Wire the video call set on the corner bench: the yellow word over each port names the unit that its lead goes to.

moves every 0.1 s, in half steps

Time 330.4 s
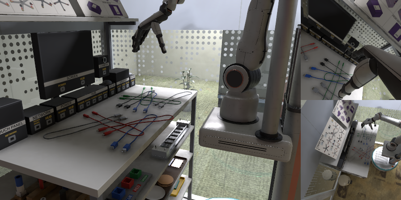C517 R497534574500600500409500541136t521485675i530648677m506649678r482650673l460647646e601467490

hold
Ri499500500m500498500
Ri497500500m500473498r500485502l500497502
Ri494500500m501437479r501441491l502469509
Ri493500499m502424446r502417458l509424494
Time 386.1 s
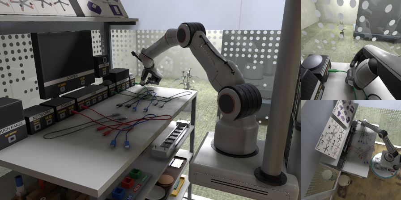C517 R493601654466589531569500573000t525551654i526582657m509562604r486557594l469556584e542514520

R549502481498530496500
R539506481498522496500
R529510484498514496500
R515506491
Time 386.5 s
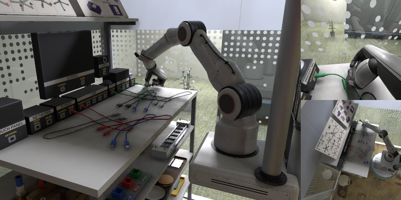C517 R500602651472590535578500562000t524552655i526582657m509561605r486557594l469556584e542513519

R506500496
R502496498500500500500
hold
R500494496t500497500i499503500
R501482488498494498500t500491500i499508500
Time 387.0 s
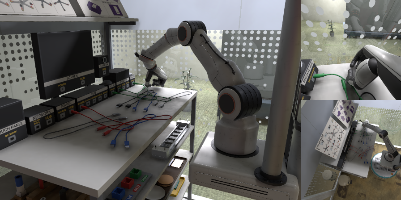C517 R501602650473590534578500562001t524550655i525584657m509562605r486557594l469556584e542512519

R502466478496484496500
R506454468494474494500
R507452461491468493500
R507460457491464491500
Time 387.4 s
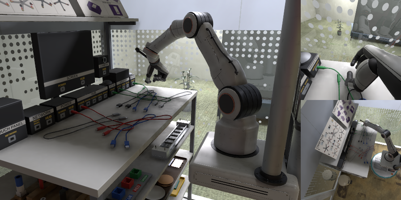C517 R502593643472593524564500577012t524543655i525590657m509562605r486557594l469556584e547504513

R505472456491464491500
R505482454493464490500
R507486451495464490500
R507492453495464492500
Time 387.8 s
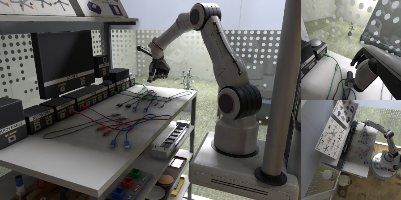C517 R503591633474596513541499591012t524543655i525590657m509562605r486557594l469556584e552497506

R505494456495464492500
R505498456495462492500
R505498456498462494500
R507496457498462496500
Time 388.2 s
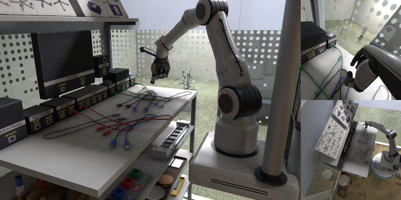C517 R503591623477597504514499599012t524543655i525590657m509562605r486557594l469556584e557492500

R507496457498462496500
R505498460498462496500
R503498460498462498500
R505498460498464502500
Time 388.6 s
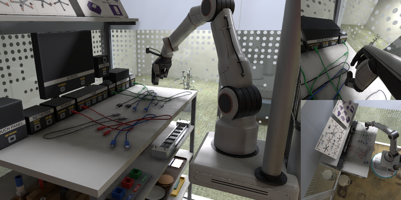C517 R504590615480598498489500599012t524543655i525590657m509562605r486557594l469556584e561489495

R505500458498464502500
R505498460498464504500
R503498460496464504500
R503500460494464506500
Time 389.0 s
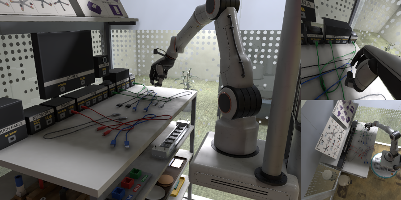C517 R505591606480598492463500593012t524543655i525590657m509562605r486557594l469556584e565487493

R503498460495462508500
R503498458495462508500
R501498458493464509500
R503500458491464511500
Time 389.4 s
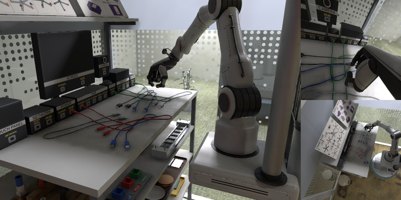C517 R506590596479596483436500577012t524543655i525590657m509562605r486557594l469556584e567487493

R503500458489462511500
R503498456489462509500
R503500454487464509500
R503504452485464509500
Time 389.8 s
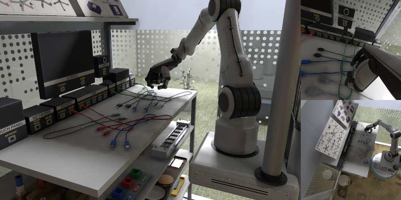C517 R506590586479593471417499556012t524543655i525590657m509562605r486557594l469556584e568489498

R503508452484464507500
R502512448482464507500
R502516446482464505500
R504520446484468505500
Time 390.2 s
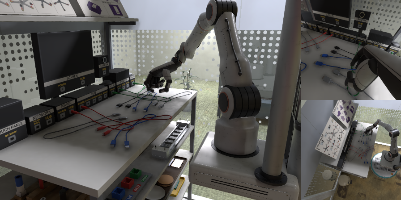C517 R507593575485589458406500533012t524543655i525590657m509562605r486557594l469556584e567492504

R502522448486474503500
R502516466490484501500
R501506486494494500500
hold
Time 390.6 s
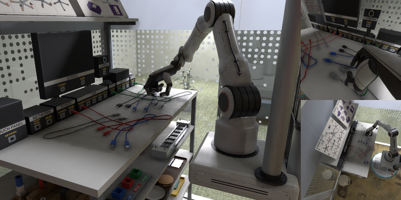C517 R507596569488587452403500524012t524543655i525590657m509562605r486557594l469556584e566494507

hold
R496506478
R491516461
R491528459
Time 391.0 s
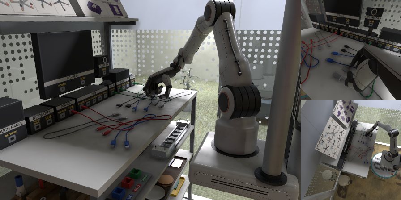C517 R506598565488587451403500524012t524543655i525590657m509562605r486557594l469556584e566493505

R496536472
R499534484
R500526494
R500512498
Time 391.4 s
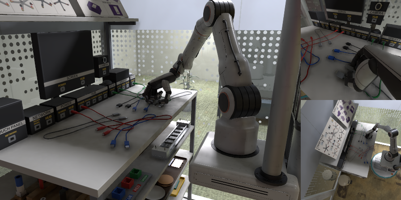C517 R505605561487586451403499524012t525543654i525590656m509562605r486557593l469556584e565494506

hold
R502504498500498498500
Ri499501500r500500501
hold
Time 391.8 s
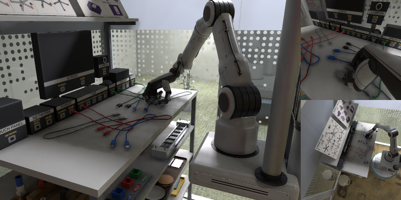C517 R506605561488587452403500523012t525543654i525590656m509562605r486557594l469556584e565494506

Rt500506500i500498500
Ri500496500
hold
Ri500495500
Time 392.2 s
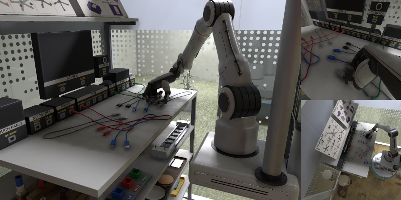C517 R506605561488587452403500523005t525548654i525588656m509562605r486557594l469556584e565494506

Rt500502500i501495500
Rt499497500i500499500
Rt500503498i501495498m500500498r500501498l501500499
Rt501509496i502490496m500500495r500500496l501500496
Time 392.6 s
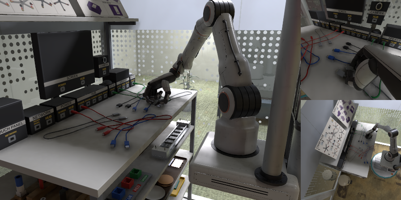C517 R506605561488587452403500524004t525548654i525585656m509562604r486557593l470556584e565494506

R502502498t501513495i502487494r500500496
R502488498t501512495m500500495r500500496l501501496
R502474498t501512495m500500496r500500496l501501496
R500460498m500500496r500500496
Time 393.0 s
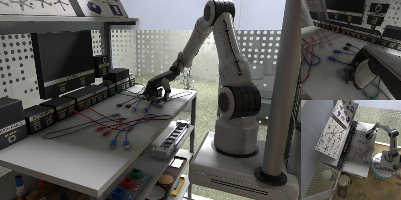C517 R506602561489587452403500523001t524550653i525584656m509562598r486557588l470557579e565493505

R500456498t501508497i501492496m500500496r500501496l500501497
R500470498t501504499i501495498m500500496r500501496l500501497
Rm500500496r500501496l500501497
Rm500500496r499501496l500501497
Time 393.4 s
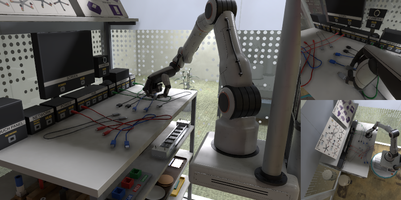C517 R506597561489587451403500523002t524550654i525584656m509562592r486558582l470558575e566491502

Rm500501497
hold
Rm500502498r500502499l500501499
R500490500502506500500
R494474500506514500500
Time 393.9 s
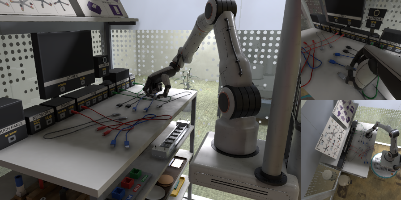C517 R505596561488587452403500525003t524549654i525584656m509564589r486559580l469560573e566491501

R482464503512522497500t501506498r499502499
R466468506514528495500t501507497i501493497
R457480509516532493500t501508496i501491496
R455490511516536493500t502509496i502490495
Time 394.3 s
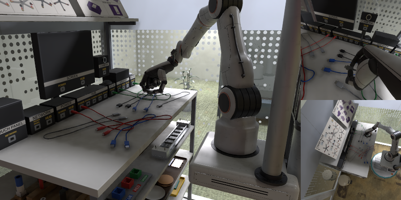C517 R499590564483591462410501543003t524550654i525584656m509564589r485561579l469560572e567486490

R455496509516536493500t502511496i502489495
R457498509516536493500t502512495i502488494
R459498509514538493500
R461498509511538491500
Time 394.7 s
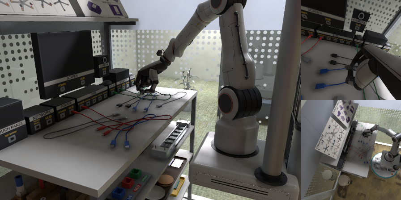C517 R489590567480595475425501566003t524550653i525584656m509564589r485561579l469560572e566483481

R461498509509536491500
R463498509508534495500
R466498508508532495500
R468498506506528498500
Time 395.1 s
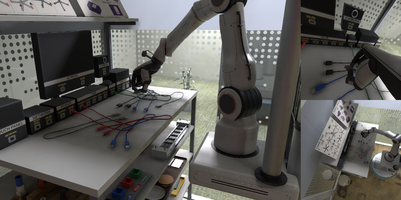C517 R481591570479597485444501583003t524550653i525584656m509564589r485561579l469560572e565482477

R470496506504526500500
R472498506502526500500
R470500506502526500500
R470500506500526500500
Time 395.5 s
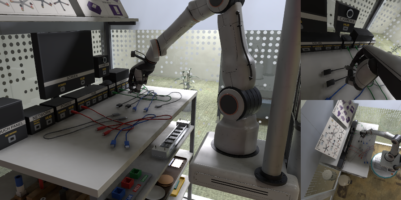C517 R475590572477597490462500592003t524550653i525584656m509564589r485561579l469560572e562482476

R472498506500526502500
R470498506500528504500
R468500506500530506500
R465498510501532508500
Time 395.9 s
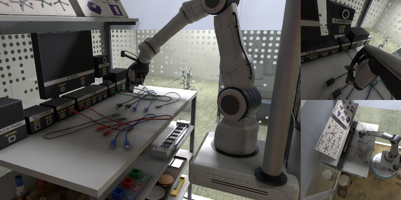C517 R468591573473596495482500598003t524550653i525584656m509564589r485561579l469560572e558483477

R461498511499536510500
R461500511499536512500
R459500511501536514500
R457502511503536514500
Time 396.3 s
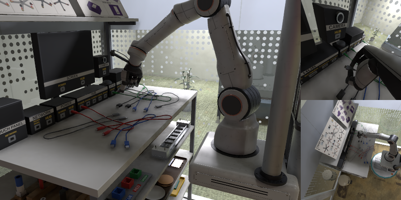C517 R460590576466594501505501600003t524550653i525584656m509564589r485561579l469560572e552485480

R455506509503536516500
R455518509505536516500
R459532511505534516500
R467540510505526514500
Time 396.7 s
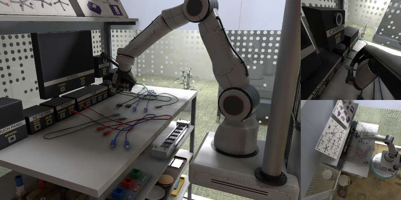C517 R448594580456589515534500594003t524550653i525584656m509564589r485561579l469560572e542490483

R477542510505516510500
R488526505502508504500
R498510500t501507497i501492496
Rt501506498i501494497
